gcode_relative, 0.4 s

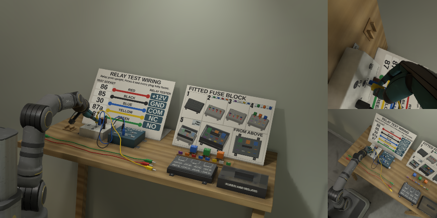R 595 36 79, 55 -54 -64, 71 70 2, 0, tips 13 31 104, 13 49 105, 5 37 54. Base. Camera -913 -712 640, 93 26 -27, 30 -95 11

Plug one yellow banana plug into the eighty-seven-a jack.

G91 G1 X-0.1 Y0.0 Z-5.6 A0.0 B0.0 C0.0 S0.2
